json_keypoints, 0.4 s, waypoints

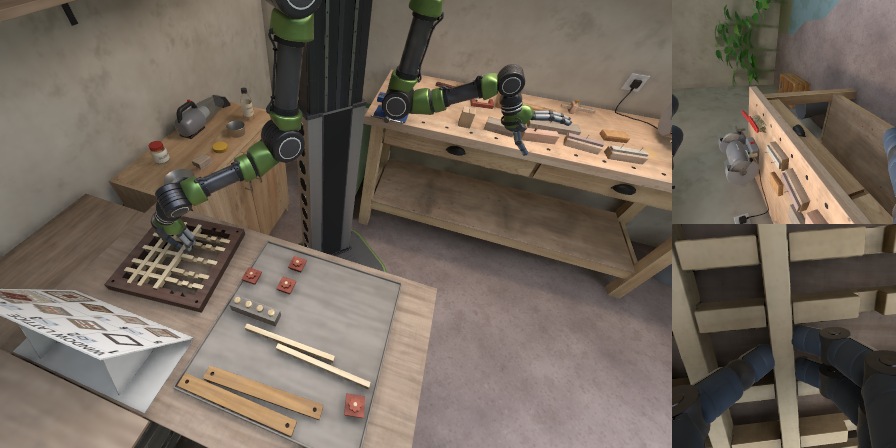R 59 -643 35, 5 6 -100, 66 74 8, 7, tips 0 -13 144, 12 12 146, -12 11 146. L 402 520 317, 66 62 -42, -30 -28 -91, 126, tips 0 75 145, 12 -74 147, -12 -74 147. Base. Camera 835 -545 882, -56 35 -75, 49 87 4
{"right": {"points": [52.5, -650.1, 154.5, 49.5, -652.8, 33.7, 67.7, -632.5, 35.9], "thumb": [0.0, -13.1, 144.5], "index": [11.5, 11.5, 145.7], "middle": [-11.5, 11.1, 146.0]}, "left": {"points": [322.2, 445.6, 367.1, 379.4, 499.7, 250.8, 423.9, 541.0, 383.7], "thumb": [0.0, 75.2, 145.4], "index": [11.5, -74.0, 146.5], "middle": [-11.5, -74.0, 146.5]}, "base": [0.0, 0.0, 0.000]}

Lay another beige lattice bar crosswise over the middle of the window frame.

{"right": {"points": [52.9, -650.7, 146.8, 51.9, -649.6, 26.4, 65.2, -634.7, 28.1], "thumb": [0.0, 13.8, 130.1], "index": [11.5, -15.0, 131.1], "middle": [-11.5, -15.1, 131.6]}, "left": {"points": [322.4, 445.6, 367.0, 379.6, 499.7, 250.6, 424.2, 541.0, 383.5], "index": [11.5, -74.1, 146.5], "middle": [-11.5, -74.1, 146.5]}, "base": [0.0, -0.1, 0.000]}
